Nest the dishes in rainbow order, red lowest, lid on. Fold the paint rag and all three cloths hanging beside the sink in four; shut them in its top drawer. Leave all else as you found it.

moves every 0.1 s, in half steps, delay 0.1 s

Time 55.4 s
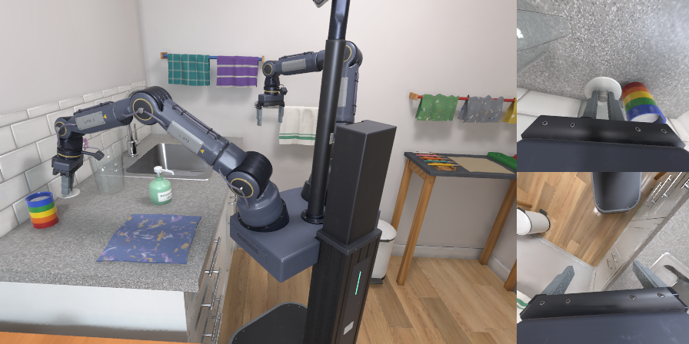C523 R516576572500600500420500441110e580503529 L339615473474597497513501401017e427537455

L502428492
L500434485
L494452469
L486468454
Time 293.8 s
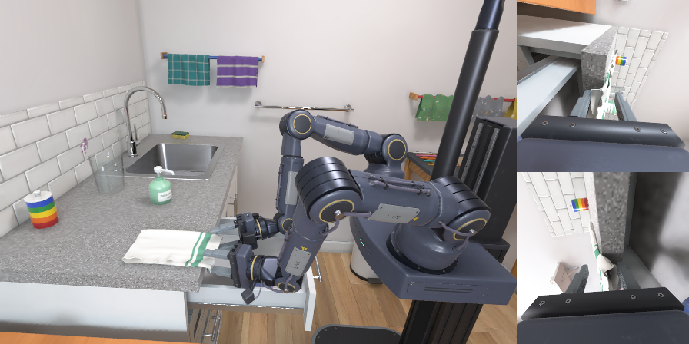C523 R469634433404513475514599500054e533553476 L468634410407513533486401500044e531553362

R499488502500500500495 L502488501
R498488501 L498490501498500499495
R498490501500500500495 L496490501
R498492501 L496490501
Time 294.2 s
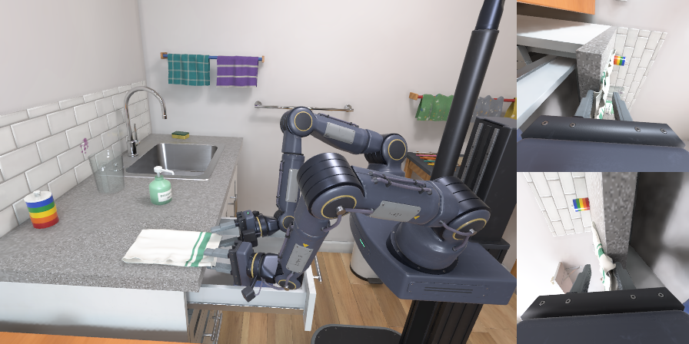C523 R469632433404514475514599500044e533551477 L468632410407514533486401501034e532551362

R498494501499500502495
R499496502
hold
hold
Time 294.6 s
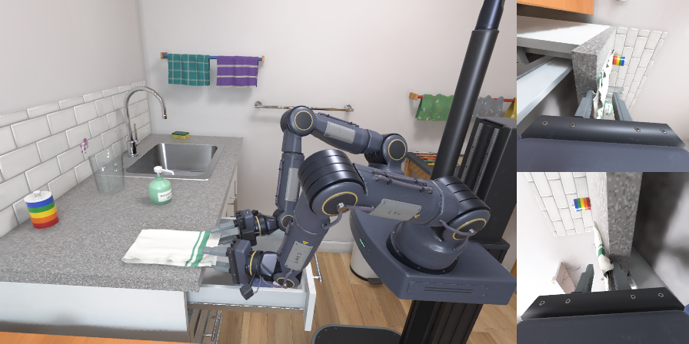C523 R468631433404513475514599500034e533551477 L467631410407514533486401501034e532550362

hold
hold
hold
L504500501
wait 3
R502498501500500500494 L500498500500500500494
R500500500 L499498502
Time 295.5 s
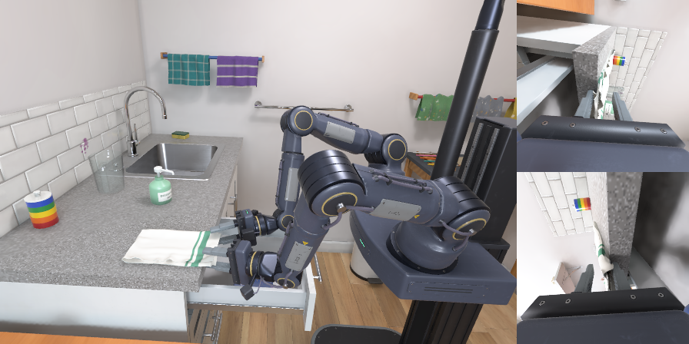C523 R468631433404513475514599500034e533551477 L467631410407514533486401501034e532551362

R502502501 L501502502
R504506501 L503506503
R504508501500500500494 L502508501499500502494
R502508501 L502508499
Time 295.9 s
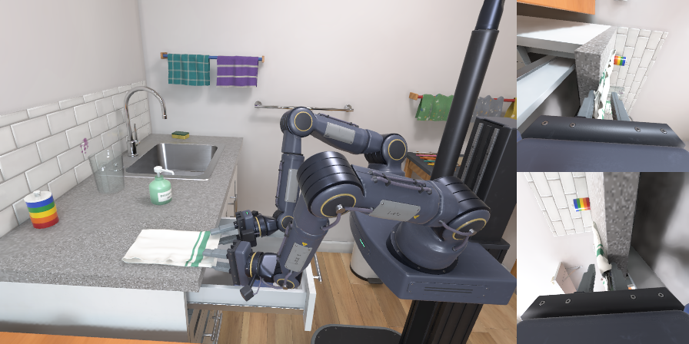C523 R468632433404513475514599500022e533552477 L467632410407514533486401501023e531551362

R503508503500500500494 L504508501500500500494
R503508503 L504506501
R504506501500500500494 L504504501500500500494
L502502501
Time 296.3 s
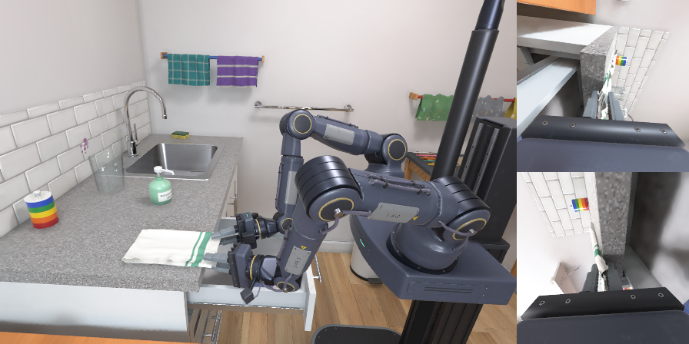C523 R468634433404513475514599500016e533553476 L467634410407514533486401501017e531553362

R502500501500500500497 L502500501500500500497
hold
R502500501500500500497 L502500501500500500497
hold
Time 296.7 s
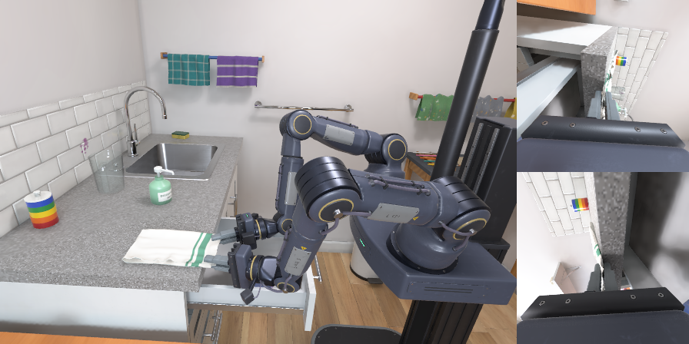C523 R468634433404513475513599500004e533554476 L467634410407513533486401501004e531554362

hold
R502494501499500496504 L501496502499500496500e504496493
R499488502500500494500 L501490502500500494500e506486493
R498476501498500491500 L498478501500500492504
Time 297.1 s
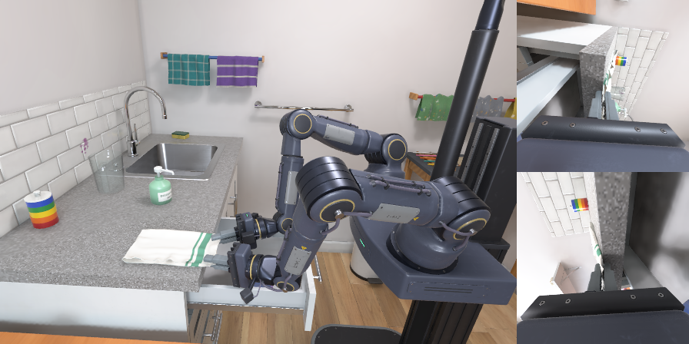C523 R468634433404515475515599499004e533553476 L467633410407514533485401501004e531553361

R496468501499500489500 L496468501499500489500
R493460502500500485500 L493460502498500485500
R493456502501500484500 L493456502499500483500
R493454502499500481500 L493452502499500483500
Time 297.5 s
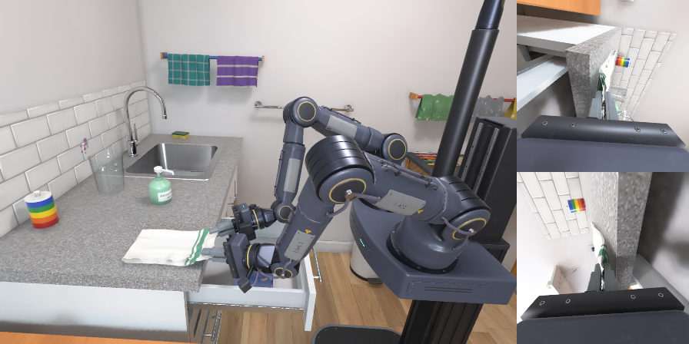C523 R466627433406523475524597499005e535544479 L465627410408523533476403501004e534544361

R491450502499500481500 L493450502499500481500
R494446500499500481500e531442523 L493446502499500481500
R493442502498500479500 L494442500500500479500
R493440502498500479500 L493440502500500479500
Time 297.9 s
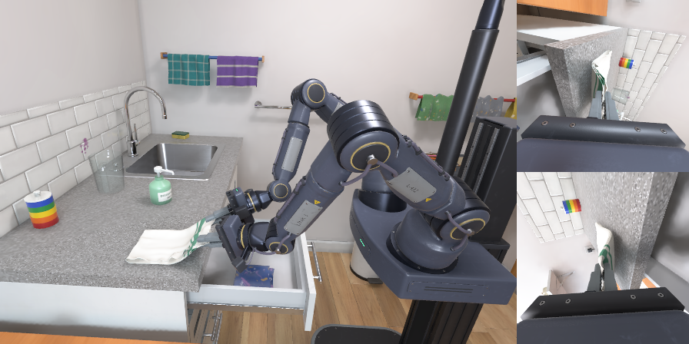C523 R465618433409534475535594499005e541532483 L464618410412534533465406501004e542530362

R493438502500500479500 L493438502498500479500
R493442502500500479500 L494442500498500479500
R496438501500500479500 L494438500498500479500
R499440502500500477500 L499440502500500479500
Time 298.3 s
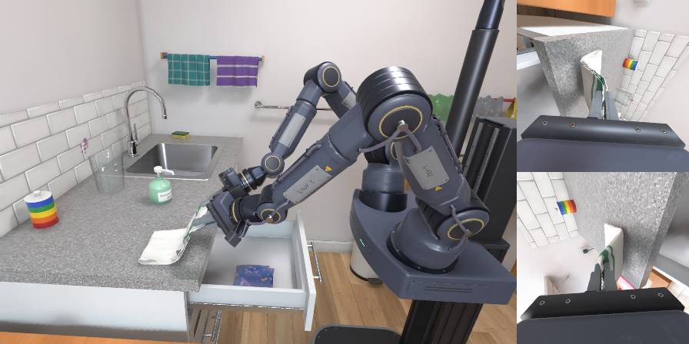C523 R463604433417549474551586498005e551519484 L462604410419549532449414502004e552517364

R503442503500500477500 L503440503500500479500
R510444503499500481500 L509442505500500479500
R513442504497500482500 L513442506497500480500
R517442507499500483500 L517444507497500482500
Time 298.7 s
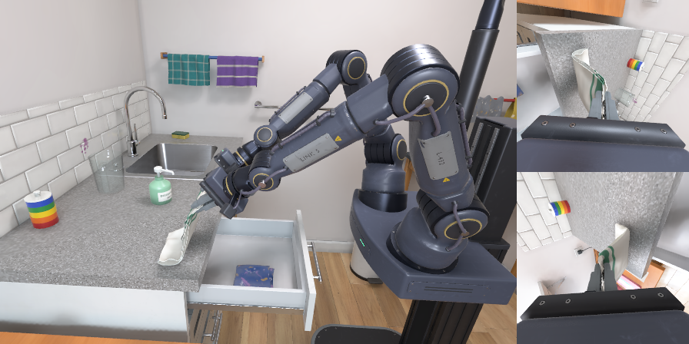C523 R463592433425561474563577498005e564509472 L462591411427561532436423502004e561509366

R518440509499500481500 L519442507499500481500
R518448516501502482500 L520448512499500481500
R518456524501502484500 L519456520498500485500
R519468537499500487500 L519466537499500487500
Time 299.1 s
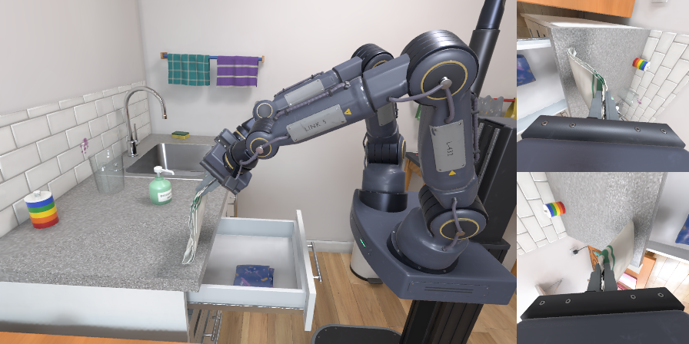C523 R467580435433570474573568497005e576506458 L466580412436570532427432503004e569503369

R519478549499500489500 L519478549501500490500
R520492562500500492500 L520492562500500494500
R521500572 L521500572499502496500
R522508577499500498500 L520508574
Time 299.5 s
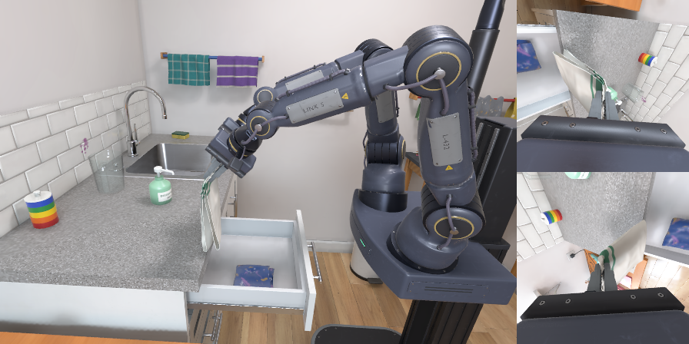C523 R471576446438574473577563497005e579503462 L470577423441574532423437503004e570501375

R519512574499500496500 L519512572499500498500
R514518566 L516518567
R513522558e491498533 L513520558501500496500
R511526551501500498500 L511524551
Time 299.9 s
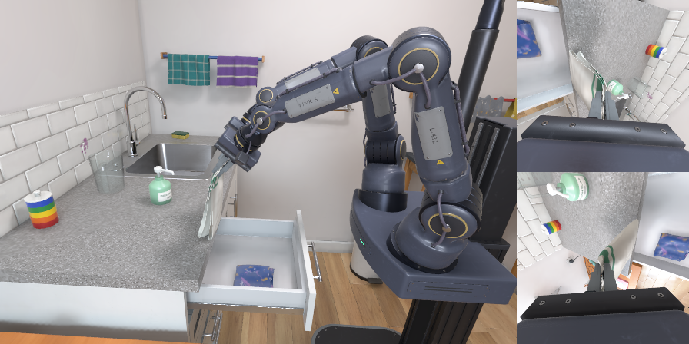C523 R474580461440575473579562497005e579500474 L473580438442575532422438504004e569501385

R507528548 L509528548501500498500
R505532547501500496500 L507534548499500498500
R506536545 L506536545
R504538543499500498500 L503536540501500498500
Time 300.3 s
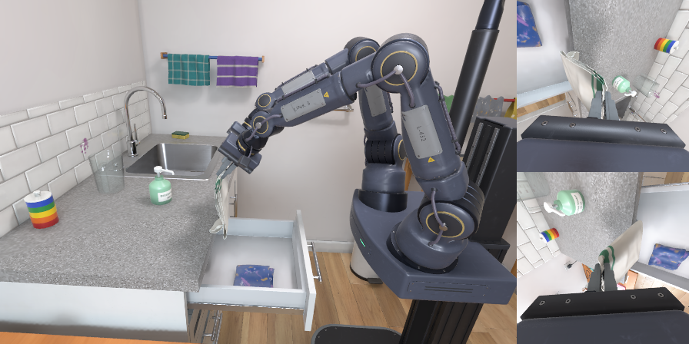C523 R475587471441577473580560497005e576500480 L474587448444577532420440504004e566503394

R505536541 L504536538
R505530535 L505532535501500498500
R504524528501500498500 L506526529
R505518520 L505518520
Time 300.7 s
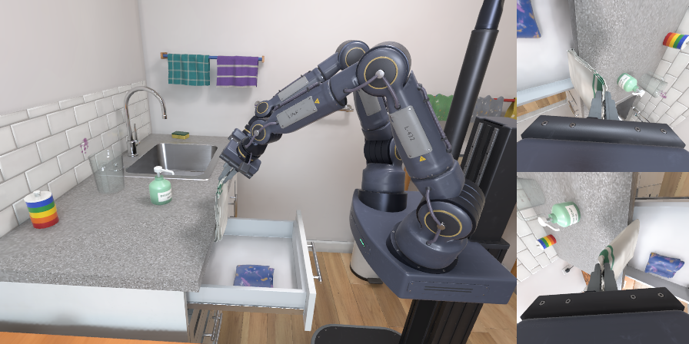C523 R475594479442577473580560497005e572502488 L474594456445577532420441504004e563506402

R502512513 L502510513
R504506507 L502506507
hold
hold
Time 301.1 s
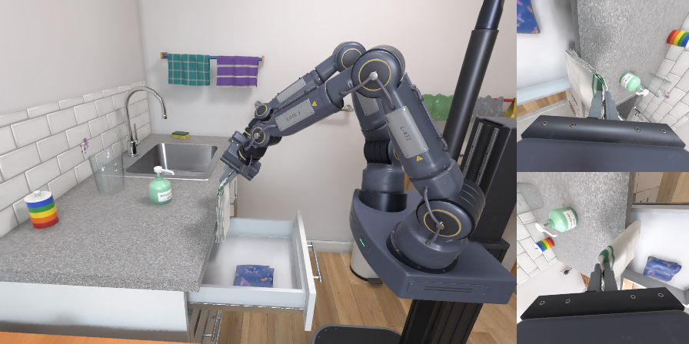C523 R475597482443577473581559497005e571503490 L474597459445577532419441503004e561507405

hold
hold
hold
L503498497
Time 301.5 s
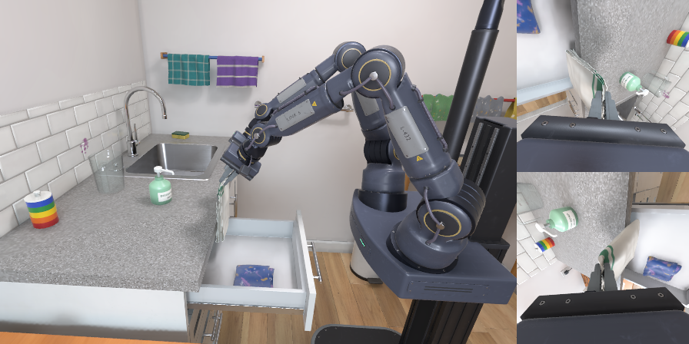C523 R475597482443577473581559497005e571503490 L474597459445577532419441503004e561507405

hold
hold
hold
hold
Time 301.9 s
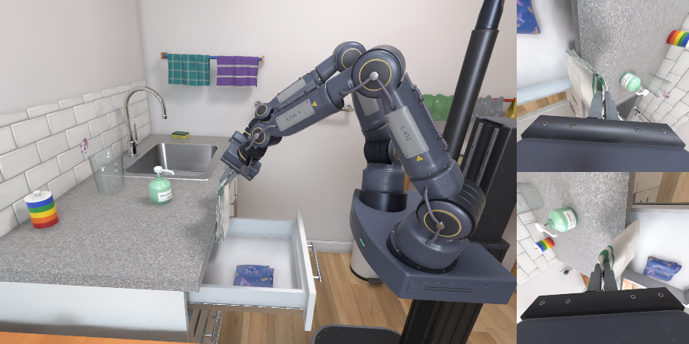C523 R475597482443577473581559497005e571503490 L474597459445577532419441503004e561507405

hold
hold
R502504499 L501504498
R501512498e490508493 L501510498
R500522500501500498500 L501520498501500498500
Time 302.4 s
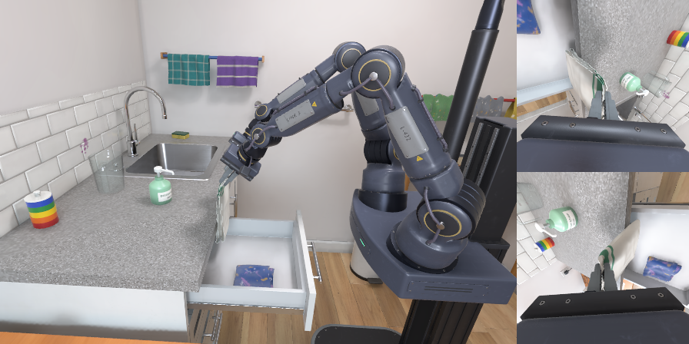C523 R475597482443577473581559497005e570503490 L474598459445577532419441503004e561507405

R501530498501500498500 L502530499
R502534501 L502536499
R502538499 L502538499498500499500
R502538499501500498500 L501538498499500498500
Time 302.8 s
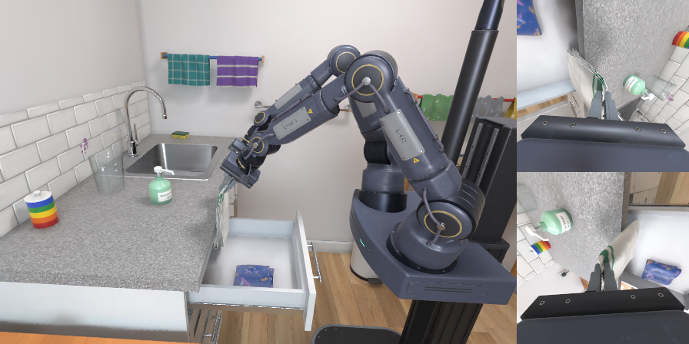C523 R475604482443578473581558497005e567505491 L474604459445577532419442503004e559510407

R502538499 L501538498
R503534497 L503534497
R506532500499500498500 L509532498501500498500
R513526499 L511526499
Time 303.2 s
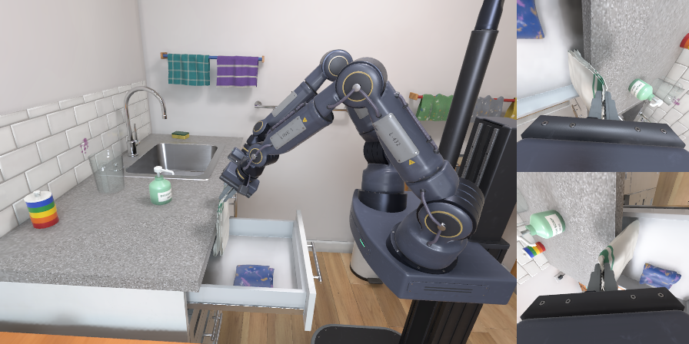C523 R475612482444578473582558497005e562509494 L474612459446578532418443504004e555513409

R515522498501500498500 L515522498499500498500
R517520499501500496500 L517520499499500498500
R519520499 L520520497501500496500
R519522499499500496500 L520522497501500496500
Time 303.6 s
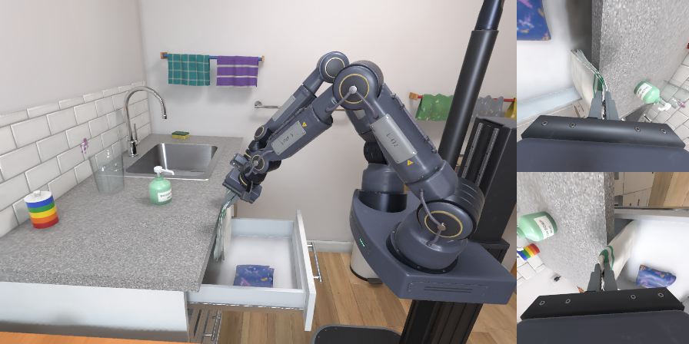C523 R478618482446580473583555497005e560510497 L477618459448579531417444504004e554515411

R519522499499500496500e491510518 L519522499499500496500
R519526499500500494500e490512522 L519526499500500494500
R521528498500500494500e489514524 L521528498500500492500
R522530496500500494500e488514520 L522528496500500494500
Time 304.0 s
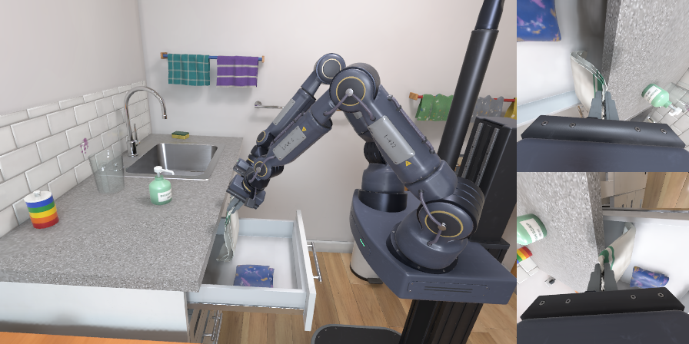C523 R481623482449581473585552496005e559512501 L481623459451581531415447504004e553516411

R524530496500500494500e488514520 L524530496500500494500
R530532498500500492500e488514520 L528532497498500491500
R534532499501500490500e491514518 L532532497499500489500
R534532499499500489500e491514516 L534530497500500492500
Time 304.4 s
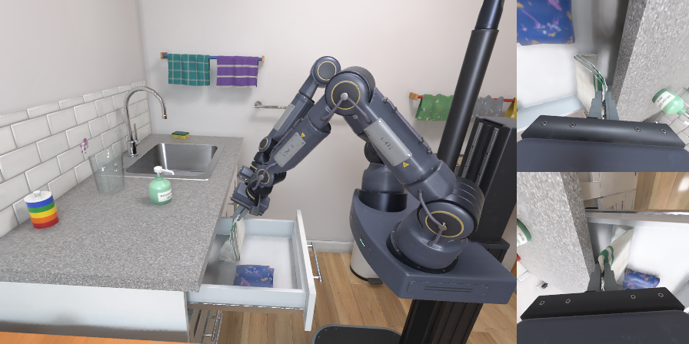C523 R486629481452584473587548496005e557515506 L485629458455584531413452504004e551518412

R534532497498500491500e490514514 L536532498500500492500
R534530497500500492500e490514512 L534530497498500491500
R536532498500500492500e490514507 L535530495499500489500
R536532498499500489500e488514505 L534530497501500490500
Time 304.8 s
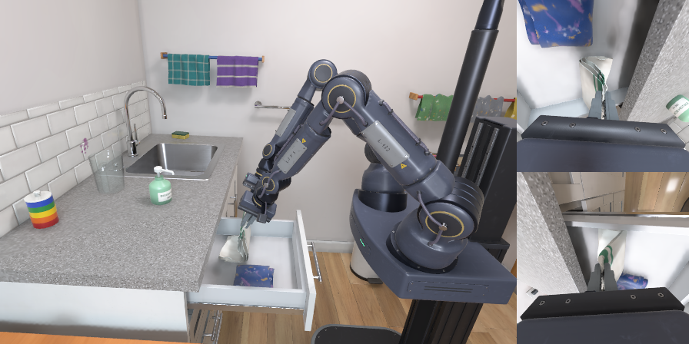C523 R493637481459587473591542496005e555518510 L493637458461587530409458504004e549520413

R536532498499500489500e488516507 L536532498501500490500
R534530497500500492500 L537532496498500491500
R534530497500500492500 L534530497498500491500
R536532498501500490500 L534532497501500490500
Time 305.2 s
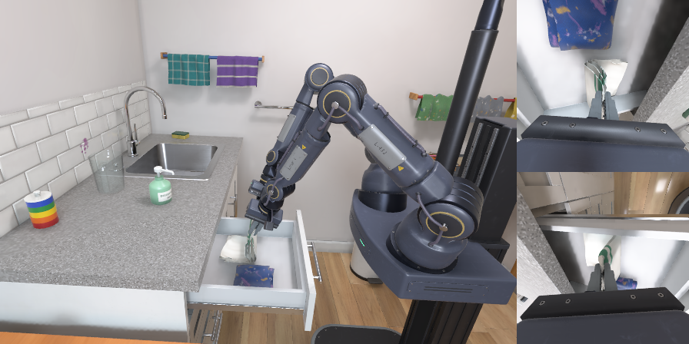C523 R501644481465589472593536496005e553521512 L500644458467590530407465504004e548523414

R534532497501500490500 L535532495501500490500
R536532498500500492500 L535530495500500492500
R536532498498500491500 L534530497498500491500
R536532498499500489500 L536532498499500489500
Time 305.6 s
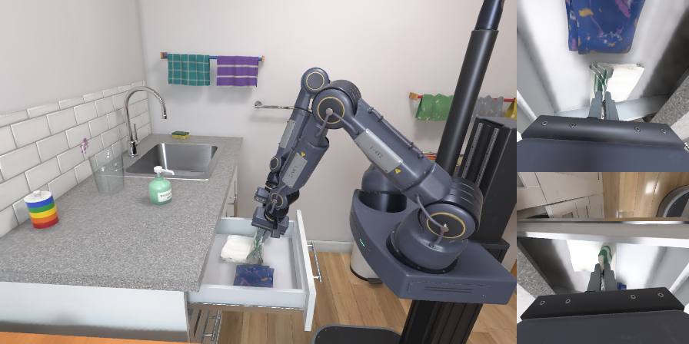C523 R508651480471592472596529496005e551525514 L507651457473591530404471504004e545526414

R534532497501500490500 L536532498501500490500
R537530496500500492500 L537532496500500492500
R536530498500500492500 L534530497500500492500
R534528499498500491500 L532526499498500491500
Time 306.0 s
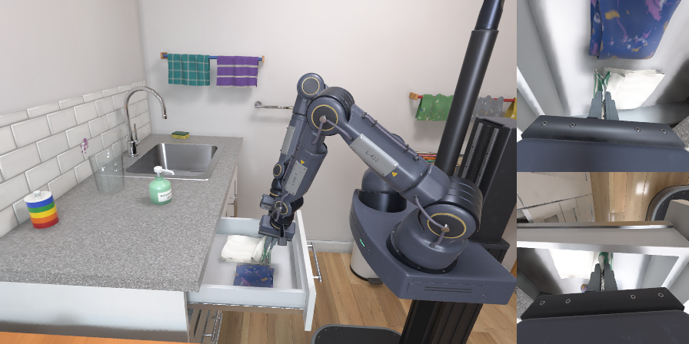C523 R514657480476593472597523496005e548529516 L513657457479593530403477504004e542530416

R528524497500500492500 L528524497500500492500
R521518498500500494500 L521518498
R513512498 L516512496499502496500
R509504498
